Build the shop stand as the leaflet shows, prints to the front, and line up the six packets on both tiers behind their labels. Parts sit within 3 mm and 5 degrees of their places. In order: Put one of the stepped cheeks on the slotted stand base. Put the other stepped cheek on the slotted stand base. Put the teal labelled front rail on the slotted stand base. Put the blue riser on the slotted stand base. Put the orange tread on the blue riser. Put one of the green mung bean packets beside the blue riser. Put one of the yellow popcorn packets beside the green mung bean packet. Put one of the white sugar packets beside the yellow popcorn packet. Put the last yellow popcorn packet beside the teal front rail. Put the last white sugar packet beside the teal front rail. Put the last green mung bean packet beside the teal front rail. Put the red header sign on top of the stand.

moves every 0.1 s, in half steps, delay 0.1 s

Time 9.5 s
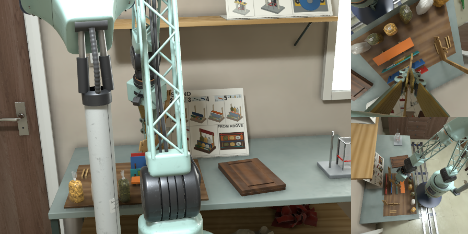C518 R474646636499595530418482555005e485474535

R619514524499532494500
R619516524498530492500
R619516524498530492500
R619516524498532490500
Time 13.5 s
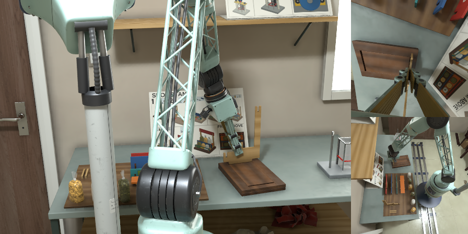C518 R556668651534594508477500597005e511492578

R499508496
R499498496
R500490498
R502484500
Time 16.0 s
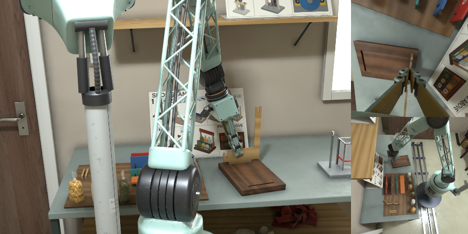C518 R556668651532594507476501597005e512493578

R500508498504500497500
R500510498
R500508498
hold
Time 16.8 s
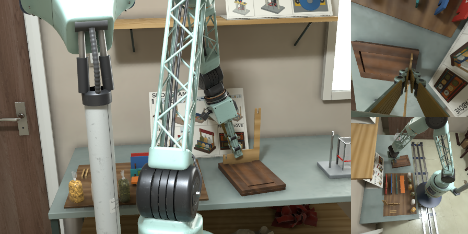C518 R556670651534594508476500597005e511493579

R500506500500500500504
hold
hold
hold
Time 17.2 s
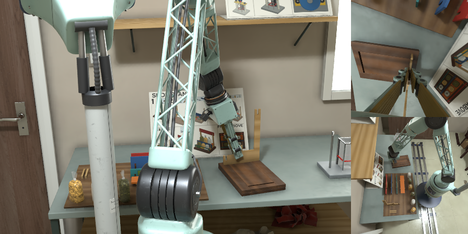C518 R556671651534594508476500597010e511494580

hold
R480484494500500500508
R459470488
R436456485502496502500
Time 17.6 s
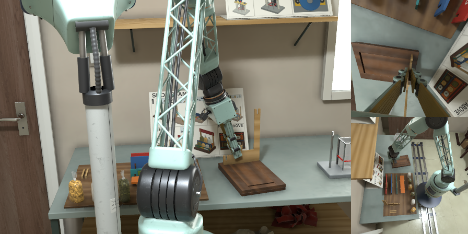C518 R553669650533594508476500597011e511493579

R424458487505490505500
R407458487507480513500
R395462487510470516500
R388468491510466518500
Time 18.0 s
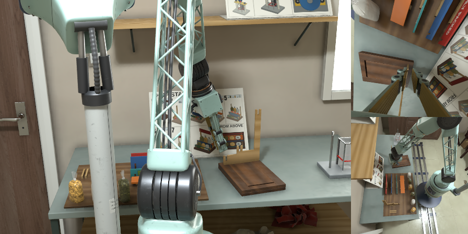C518 R537660648529595515467495594018e503486567

R384470492508462517500
R382472494505460515503
R382474492503460514504
R381476490502460510500
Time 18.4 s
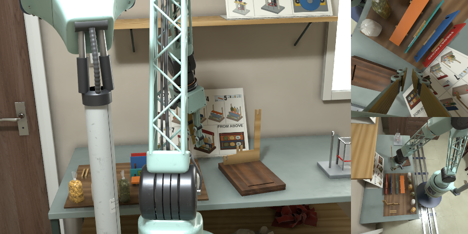C518 R513654646516595527444486582022e496480554

R381480490502460508500
R380482490501460506500
R379486488499460506504
R377488489499460504500
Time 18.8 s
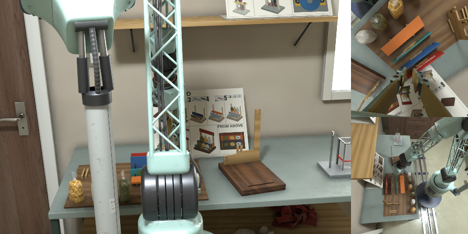C518 R489649645506595531425484564025e489477545

R377490487498460502500
R377494487498460500500
R376496485498458500500
R378498483498458498500
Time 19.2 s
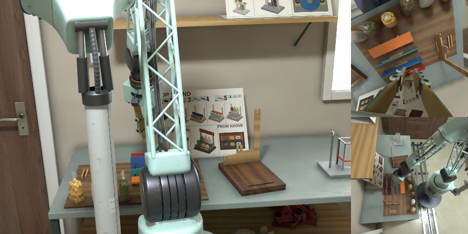C518 R465647642500595531410487541026e482476542

R378502483497460496500
R378506484495460495500
R378510484492460493500
R385520485490462492500
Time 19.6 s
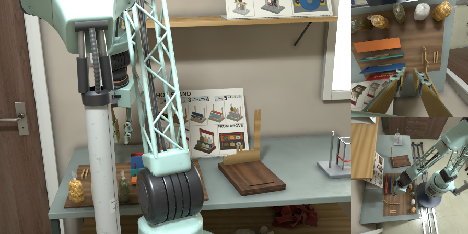C518 R441647639498596529401493515026e474477542

R398532489490466492500
R429540494491476496500
R463540498494488499500
R486526501
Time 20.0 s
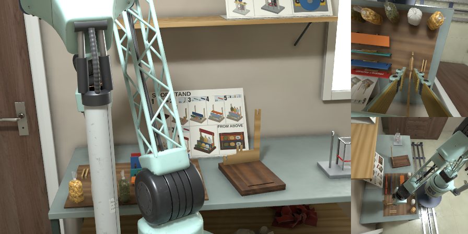C518 R423653638500597523400501496026e462481550

R496512501
hold
R500502500500498502500
R500504500
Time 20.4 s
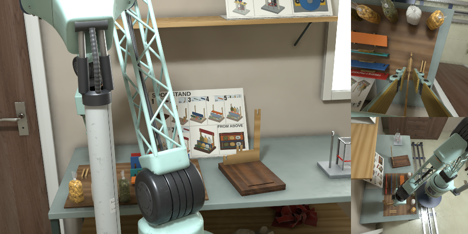C518 R422655638499597522400500495026e460483553

R499526504
R500552508
R498570509
R499564506
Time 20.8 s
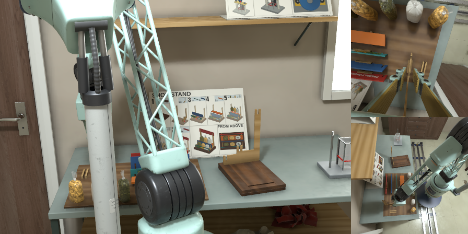C518 R422662639499597522400500494026e458485557

R499550506
R501534504
R500514500
R500504500
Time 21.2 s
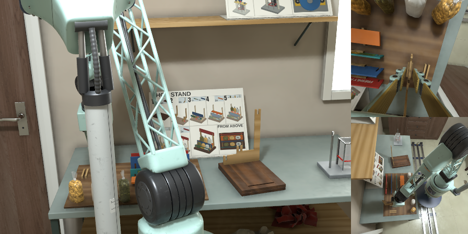C518 R422672640499597522400500495026e454490565

hold
R500500500500500500474
hold
R500500500
